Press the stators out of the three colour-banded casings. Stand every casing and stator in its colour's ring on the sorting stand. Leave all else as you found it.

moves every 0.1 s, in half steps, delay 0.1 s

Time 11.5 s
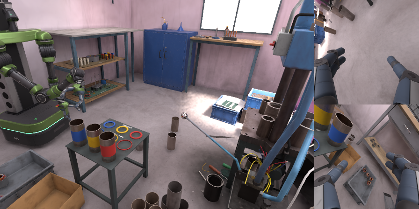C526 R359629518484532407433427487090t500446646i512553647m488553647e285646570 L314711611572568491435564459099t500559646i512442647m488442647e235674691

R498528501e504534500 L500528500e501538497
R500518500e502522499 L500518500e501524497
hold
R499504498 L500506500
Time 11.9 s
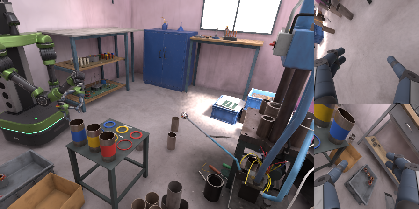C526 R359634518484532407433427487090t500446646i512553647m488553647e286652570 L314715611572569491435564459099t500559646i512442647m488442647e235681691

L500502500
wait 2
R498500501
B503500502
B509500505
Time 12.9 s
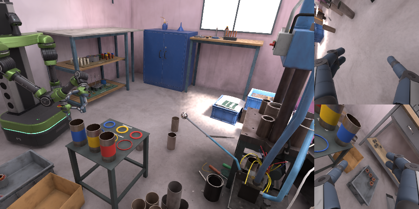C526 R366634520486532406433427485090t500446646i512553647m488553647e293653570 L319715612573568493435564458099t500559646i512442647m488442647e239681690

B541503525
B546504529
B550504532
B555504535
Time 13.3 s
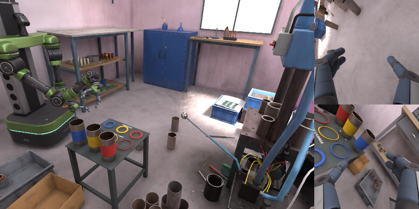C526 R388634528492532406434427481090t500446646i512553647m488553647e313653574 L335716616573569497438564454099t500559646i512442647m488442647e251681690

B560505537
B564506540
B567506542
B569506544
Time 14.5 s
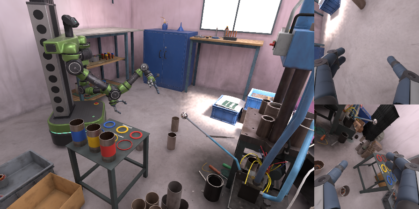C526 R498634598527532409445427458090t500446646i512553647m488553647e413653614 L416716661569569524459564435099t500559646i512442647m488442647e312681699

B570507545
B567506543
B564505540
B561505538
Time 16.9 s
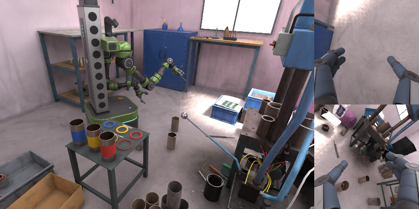C526 R569639692558530424469422445090t500446646i512553647m488553647e480655675 L471716726557569546484564425099t500559646i512442647m488442647e358681725

R494628430444458539500
R495630421442456543500
R496624415442454543500
R494616412443454545500
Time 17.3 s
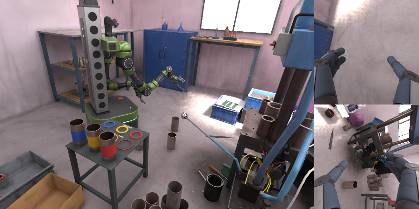C526 R569659682569523431498406467090t500446646i512553647m488553647e472665665 L471716726557569546484564425099t500559646i512442647m488442647e358681725

R493608410444452547500
R493600410444454547500
R490592412445452548500
R487584411445454548500
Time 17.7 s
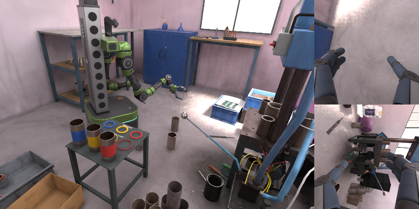C526 R568676668580523444528404501090t500446646i512553647m488553647e464674652 L471716726557569546484564425099t500559646i512442647m488442647e358681725

R484578414446454550500
R481572417445454551500
R477566422446454553500
R475562426448454553500
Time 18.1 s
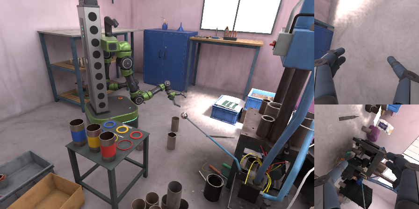C526 R566688656585530456546417533090t500446646i512553647m488553647e455678643 L471716726557569546484564425099t500559646i512442647m488442647e358681725

R473558430448456553500
R472554433450456555500
R470550436449458558500
R469548439449460558500
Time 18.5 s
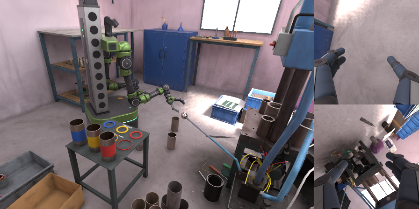C526 R561699643583546468554451569090t500446646i512553647m488553647e449681637 L471716726557569546484564425099t500559646i512442647m488442647e358681725

R467546443450460560500
R468544445450460560500
R466542446451462561500
R465542448449464562500
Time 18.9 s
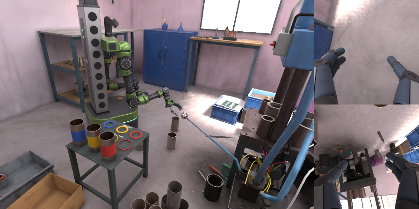C526 R556707634571564471546490588090t500446646i512553647m488553647e446681634 L471716726557569546484564425099t500559646i512442647m488442647e358681725

R467540450449466562500
R468538452449466562500
R468536452450468564500
R469534454450468564500
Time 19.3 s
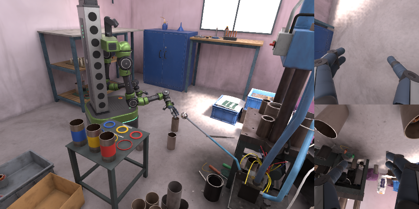C526 R550714626553577463524528593090t500446646i512553647m488553647e444682633 L471716726557569546484564425099t500559646i512442647m488442647e358681725

R471534454450470564500
R472532456450470564500
R476530458450472564500
R477530460450472564500
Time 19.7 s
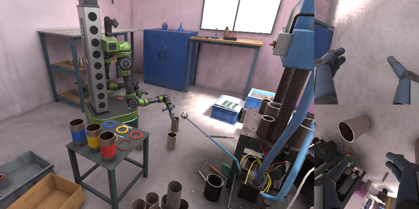C526 R545720619531580449494555583090t500446646i512553647m488553647e445682633 L471716726557569546484564425099t500559646i512442647m488442647e359681725

R479528463449472565500
R480528465449472565500
R484528467450472567500
R487528468451472566500
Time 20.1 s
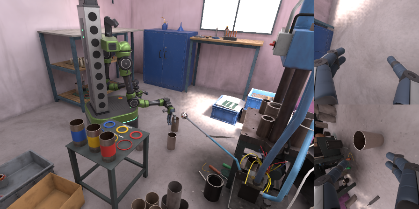C526 R541724612512571431459567562090t500446646i512553647m488553647e447681634 L471716726557569546484564425099t500559646i512442647m488442647e359681725

R491528470451472566500
R493528474450472564500
R496532479450472564500
R496534482450472564500
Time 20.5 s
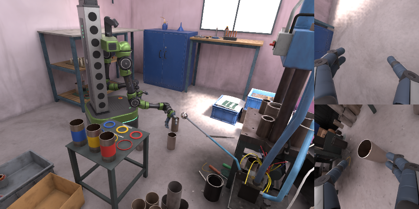C526 R539728607501553415428559536090t500446646i512553647m488553647e449681634 L471716726557569546484564425099t500559646i512442647m488442647e359681725

R498538485451470566500
R499542487453470565500
R497548488454468566500
R496550490458470564500
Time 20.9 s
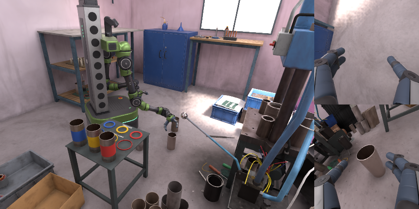C526 R539734604500528404407534510090t500446646i512553647m488553647e452680636 L471716726557569546484564425099t500559646i512442647m488442647e359681725

R496548493464472556500
R495540496473478543500
R495526496483486529500
hold
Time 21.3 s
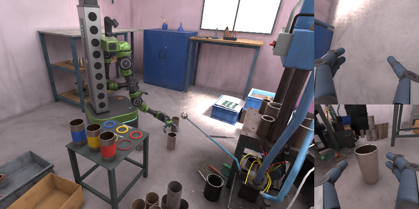C526 R539741603509510401400504492090t500446646i512553647m488553647e455679636 L471716726557569546484564425099t500559646i512442647m488442647e358681725

R500504500
hold
hold
hold
R504506462
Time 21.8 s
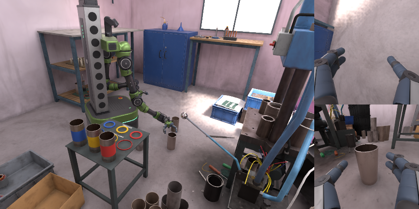C526 R539742603510509401401499490090t500446646i512553647m488553647e455679636 L471716726557569546484564425099t500559646i512442647m488442647e358681725

R510516425
R512522398
R511522397t500504500i500496500m500496500
R510516407t500511500i500489500m500489500
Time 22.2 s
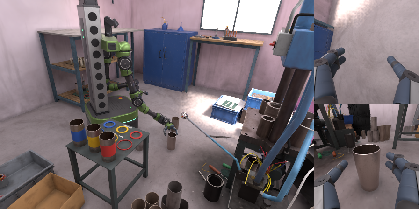C526 R540744594510509401400500490090t500446646i512553647m488553647e457679634 L471716726557569546484564425099t500559646i512442647m488442647e358681725

R507510418t500511500i500489500m500489500
R507506432t500511500i500489500m500489500
R507504446t500504500i500497500m500497500
R504502465t500516498i500488499m500488499
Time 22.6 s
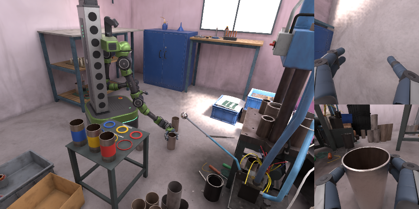C526 R541747580510509401400500490069t500456646i512543647m488543647e460678630 L471716726557569546484564425099t500559646i512442647m488442647e358681725

Rt500503500i500497500m500497500
Rt500512498i500490499m500490499
Rt500503500i500497500m500497500
Rt500505500i500495500m500495500
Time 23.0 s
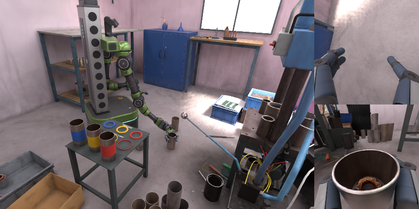C526 R541747576510509401400500490053t500465645i512536647m488536647e461678629 L471716726557569546484564425099t500559646i512442647m488442647e358681725

Rt500499501i500496500m500496500
Ri500501500m500495500
Ri500501500m500495500
Rt500499500m500495500
